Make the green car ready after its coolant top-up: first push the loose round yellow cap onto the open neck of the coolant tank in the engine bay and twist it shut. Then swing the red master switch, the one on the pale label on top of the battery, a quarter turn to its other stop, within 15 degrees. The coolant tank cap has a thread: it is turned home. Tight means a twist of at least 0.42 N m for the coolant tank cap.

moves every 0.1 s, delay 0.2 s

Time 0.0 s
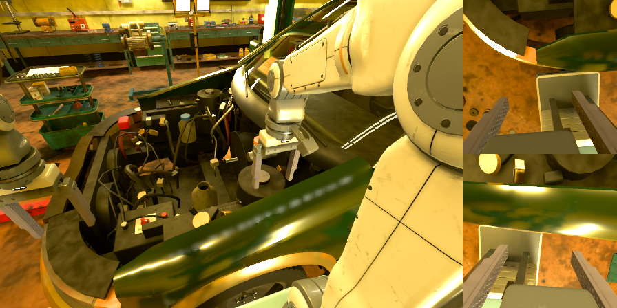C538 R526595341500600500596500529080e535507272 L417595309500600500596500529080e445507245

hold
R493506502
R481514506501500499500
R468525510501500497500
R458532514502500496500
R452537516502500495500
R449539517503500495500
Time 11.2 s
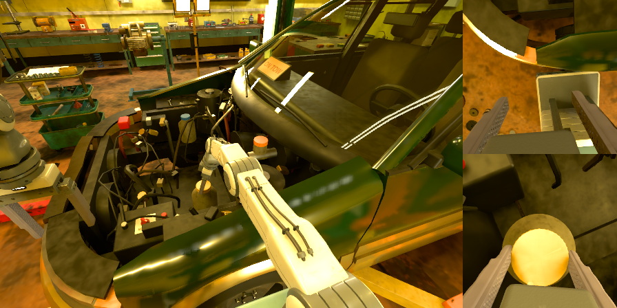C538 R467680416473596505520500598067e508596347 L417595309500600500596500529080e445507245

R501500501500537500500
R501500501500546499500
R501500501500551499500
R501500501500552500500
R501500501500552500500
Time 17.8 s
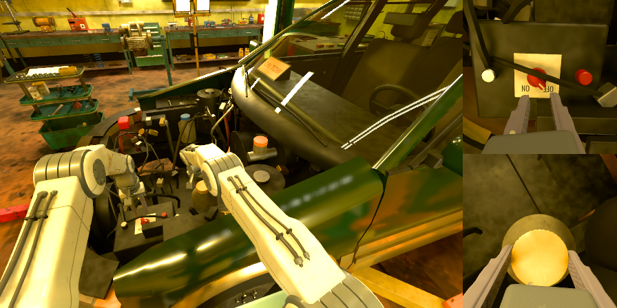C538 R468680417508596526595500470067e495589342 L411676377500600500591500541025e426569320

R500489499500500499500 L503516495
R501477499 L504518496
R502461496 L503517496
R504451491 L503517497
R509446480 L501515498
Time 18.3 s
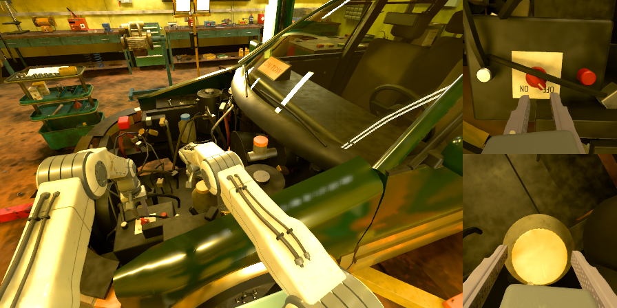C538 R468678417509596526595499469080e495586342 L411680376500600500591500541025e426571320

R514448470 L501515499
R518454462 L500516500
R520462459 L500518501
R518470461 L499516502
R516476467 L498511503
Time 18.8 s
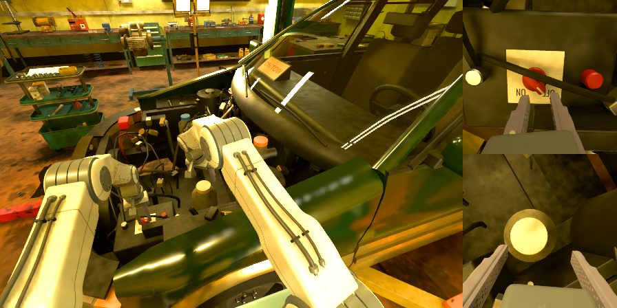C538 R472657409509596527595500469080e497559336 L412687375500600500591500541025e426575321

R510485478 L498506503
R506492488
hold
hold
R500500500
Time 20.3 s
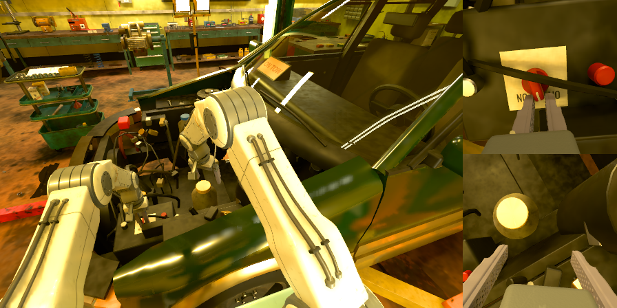C538 R477648396509596526595499469080e501543329 L411692373501600499597500525012e425579321

L488499507501554500500
L490499507501545500500
R500500500 L493499506501529500500
hold
hold
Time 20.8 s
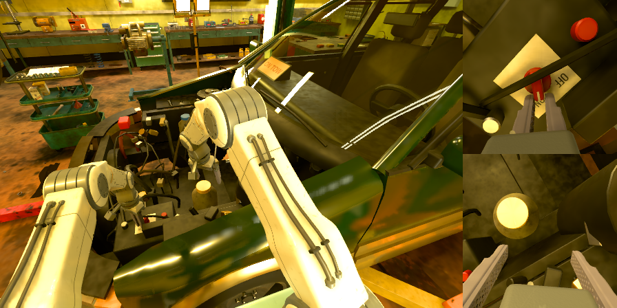C538 R478648397509596526595499469080e501543329 L407692373500600499592499460012e423580321

hold
L498499504
L498499504501500500510
L499499502
L500498500501500500500
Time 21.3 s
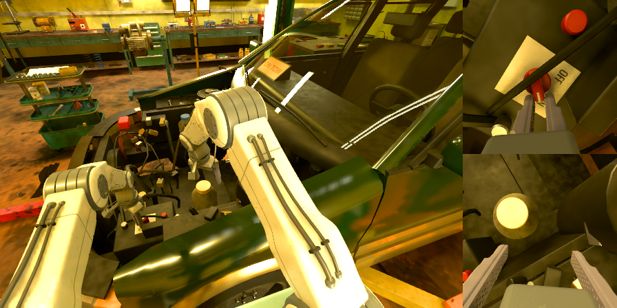C538 R478648396509596526595499469080e501543329 L406692374500600499583499444012e422581321

L502489497
L502477498
L502463496
L503453491
L506447480
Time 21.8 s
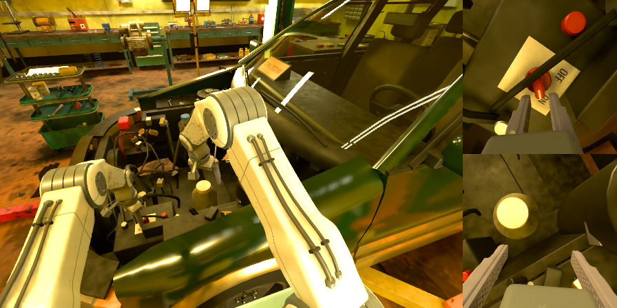C538 R478648396509596526595499469080e501543328 L406689374500600500583500444022e423577320

L509447469
L512453461
L513461459
L512469461
L510476467
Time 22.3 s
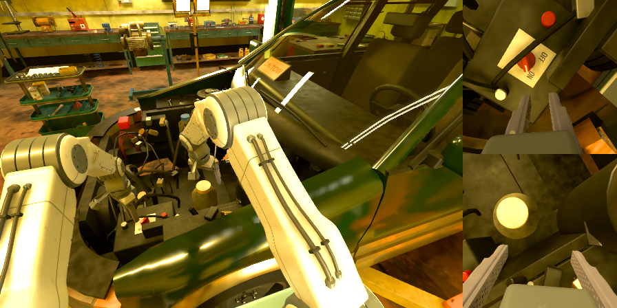C538 R478648396509596526595499469080e501543328 L409669366500600501583501444022e425555314

L506485478
L503492488
hold
hold
hold
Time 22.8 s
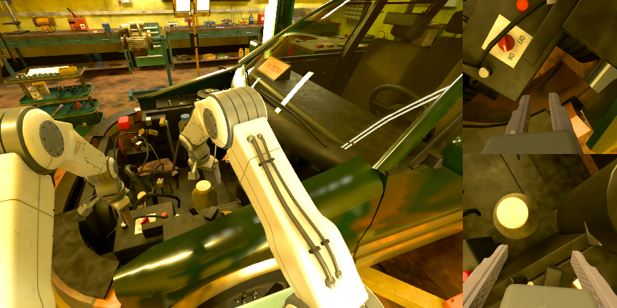C538 R477648396509596526595499469080e501543329 L412659353500600500583500444022e427541306

hold
hold
hold
hold
hold
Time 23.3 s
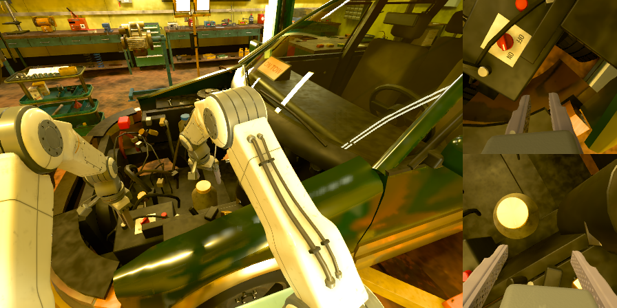C538 R478648396509596526595499469080e501543328 L412659353500600500583500444022e427541306

hold
hold
hold
hold
hold
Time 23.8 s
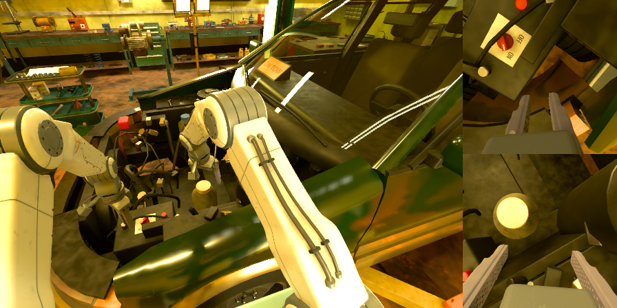C538 R478648396509596526595499469080e501543328 L412659353500600500583500444022e427541306

hold
hold
hold
hold
hold
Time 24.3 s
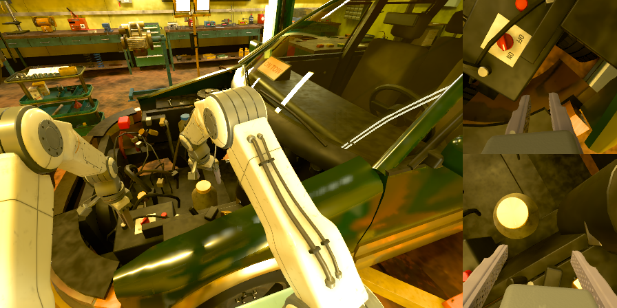C538 R478648396509596526595499469080e501543328 L412659353500600500583500444022e427541306

done
